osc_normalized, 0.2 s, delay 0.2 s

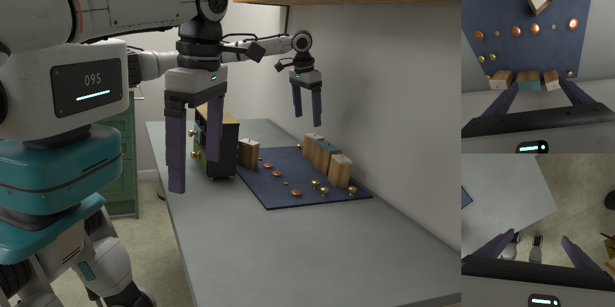R 431 -98 260, 0 0 -100, 0 -100 0, 128. L 521 618 189, 18 15 -97, -64 77 0, 109. Base. Camera 654 -593 497, -30 89 -36, 94 34 6

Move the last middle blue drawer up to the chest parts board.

[-0.002, 0.005, 0.000, 0.000, 0.000, 0.000, -1.00, -0.004, 0.007, 0.001, 0.000, 0.000, 0.000, -0.70, 0.035, 0.002, -0.014]
